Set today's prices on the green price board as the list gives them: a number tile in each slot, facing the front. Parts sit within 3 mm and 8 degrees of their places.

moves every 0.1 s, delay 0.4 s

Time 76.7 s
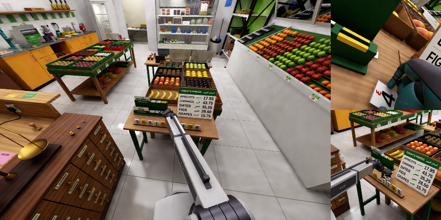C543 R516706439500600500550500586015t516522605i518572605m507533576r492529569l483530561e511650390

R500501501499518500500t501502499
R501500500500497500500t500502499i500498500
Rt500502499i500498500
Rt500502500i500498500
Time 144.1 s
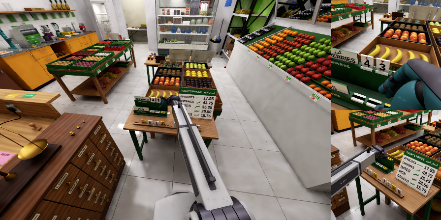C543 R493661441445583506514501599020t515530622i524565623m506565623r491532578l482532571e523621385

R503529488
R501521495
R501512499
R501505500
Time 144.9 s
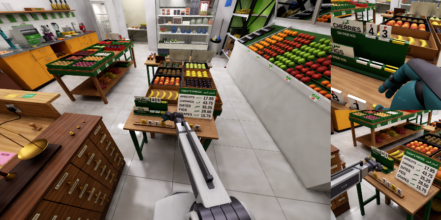C543 R497680419446584506511500599020t515530622i524565623m506565623r491532578l482532571e527637364

R500516502t500506500i500493499m500495500
R500518501
R501517501t500505500i500498500m500495500
R501512501t500505500i500498500m500495500
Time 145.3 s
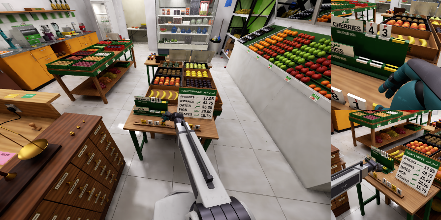C543 R497682419447584506511500599020t515530622i524565623m506565623r491532578l482532571e527637364

R501506500t500505500i500496499m500495500
Rt500505500m500495500
Rt500503500i500496499m500495500
Rt501504498i500499500m500499499
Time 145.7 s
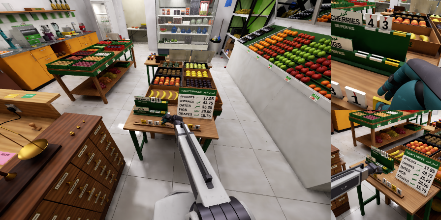C543 R497688419447584507512500599009t515535622i524559622m506561623r491532578l482532571e527643365

Rt501509496i499498499m500497498r500499497l501500498
Rt501510495i499497499r500499496l502499496
Ri499496499m500495498r500499496
Rt501508497i499495499r500499496l502500496
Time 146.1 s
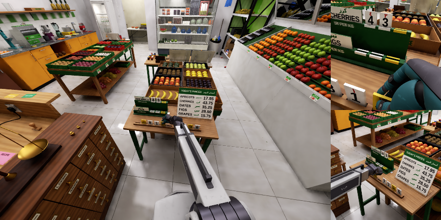C543 R497690419447584507512500599002t515538623i524556622m506556623r491532578l482532571e527645364

Rr500499496l502500496
Rr500499496
Rt501509497i499497499r500499496l501499496
hold
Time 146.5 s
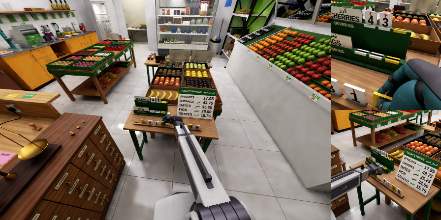C543 R497690419447584507512500599001t515540622i524557622m507556623r492531575l483531567e527645364

Rr500499496l500500497
Rr500499496
R501499501
R501493502r500500496l500501499
R501485503
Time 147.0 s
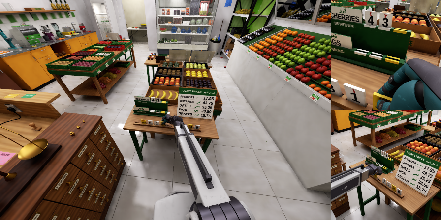C543 R497690419447584507512500599001t515539622i523555621m507555623r492529571l484530562e527645364

R501473504
R501462507
R501457513r500501498l501500500
R502458520
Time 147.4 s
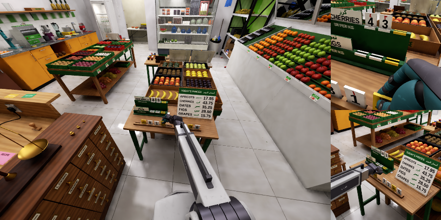C543 R497688420447584507512500599001t515539622i523556621m507555623r492529567l483531558e527644365

R502462529
R502468536
R501476542500500501500
R501483546
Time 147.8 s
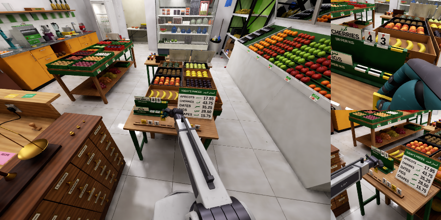C543 R497672424447585507512500599001t515539622i523556621m507555623r492529565l483531558e527631367

R501487547
R502490547
R502492548
R503494547
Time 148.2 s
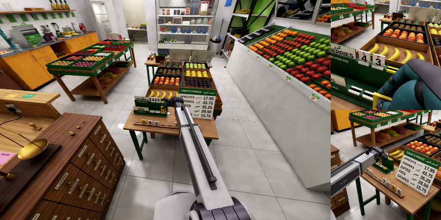C543 R497660438447584506512501599001t515539622i523556621m507555623r492529565l483531557e527620382

R503497541
R503501533
R503503523
R503503514
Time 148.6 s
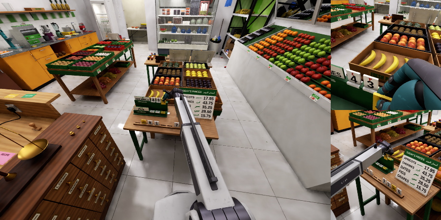C543 R497655461446584506512501599001t515539622i523556621m507555623r492529565l483531557e527616403

R502502506
hold
hold
hold
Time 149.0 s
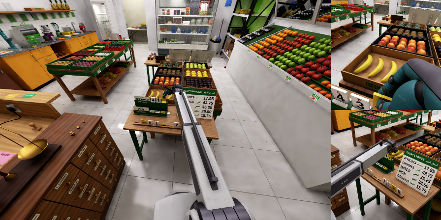C543 R498655474446584506512501599001t515539622i523556621m507555623r492529565l483531557e527615418

Ri500498500m499495498
hold
hold
R501500500501500500500
R500503499502500499500
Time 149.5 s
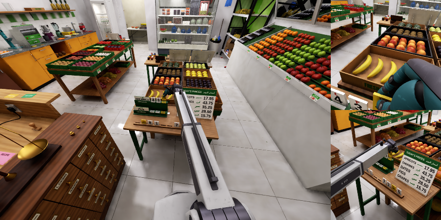C543 R499656475446584506512500599001t515539622i523556621m507555623r492529565l483531557e528616419

R500505499502500499500
R500505499502501499500
R501505499
R501505499501500500500
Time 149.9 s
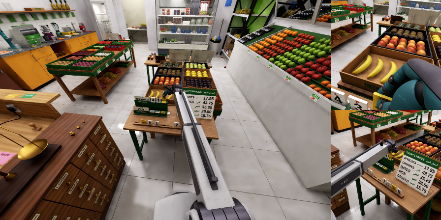C543 R499656475446584507512500599001t515539622i524556621m506555623r492529565l483531557e527616419

R501505500
R501505500
R501505500
R501505500
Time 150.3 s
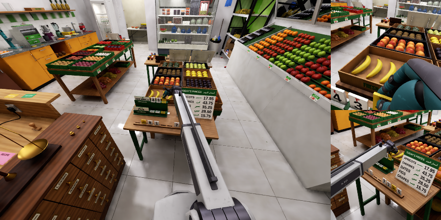C543 R498658474448585510513497599001t515539622i524556621m506555623r492529565l483531557e527619417

R501504500
R501504501
R501505501
R501505500
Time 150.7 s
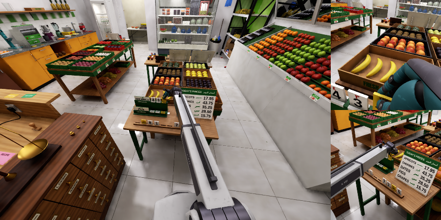C543 R498660474448585510513496599001t515539622i524556621m506555623r492529565l483531557e527621417

R501505500
R501505500
R501504500
hold
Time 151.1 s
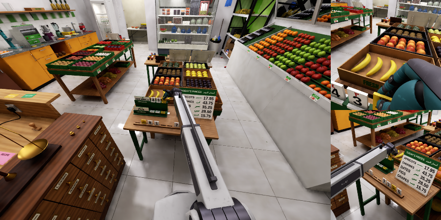C543 R498662474448585510513496599001t515539622i524556621m506555623r492529565l483531557e527623417

hold
hold
Rt500504499i500499500m500497499
Rt501500500i500499500m500500499r500500501
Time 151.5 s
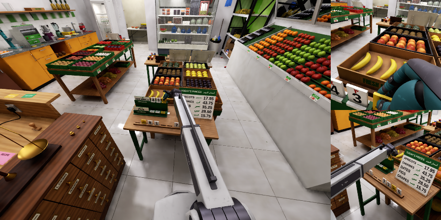C543 R498665474448585510513496599001t515539622i524556621m506555623r492529565l483531557e527625417

Rt500499500i500501500m500501500r500500501
Rm500501500r500500499
Rt500499499i500502500m500501500r500500499
Rm500502500
Rt500496500i500505501m500505500r499500500l500500501
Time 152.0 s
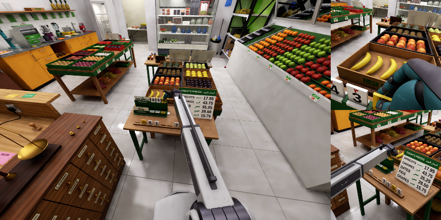C543 R498665474448585510513496599003t515538623i524556622m506556623r493529566l483531557e527625417

Rt500493500i500508501m500508500r499500503l499500506
Ri500506501l499500505
Rr500499506l500501509
R500497500i500501500r500500506l500501505
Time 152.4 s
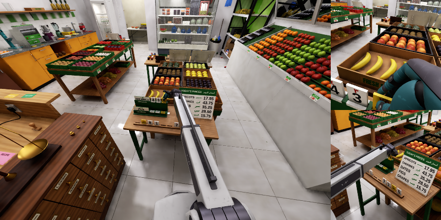C543 R498665474448585510513496599006t515537622i524558622m506558623r493529566l483531558e527625417

R500489500l500501504
R503479497r500501503l500501502
R509469491l500501502
R516471482r500501502l500501502
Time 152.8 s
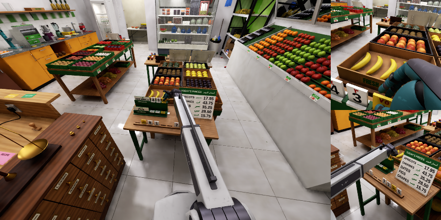C543 R498664474448585510513496599019t515531622i524565623m506565623r492529571l482531564e527625417

R524488470r499502503l500500504
R531503461
R533511459499500500500
R533512459
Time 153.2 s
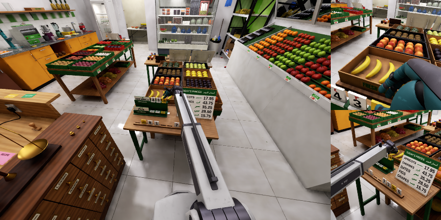C543 R501654471448585510513496599020t515530622i524565623m506565623r492530576l482532567e528617415

R533512459498499500500
R533512460r500500499
R532513460
R533513459498500500500
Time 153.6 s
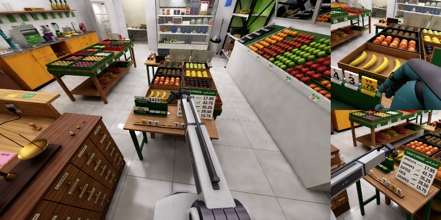C543 R513656455448585510513496599020t515530622i524565623m506565623r491532579l481532571e538616399

R533512459
R532514460
R530520462
R525526467498499499500
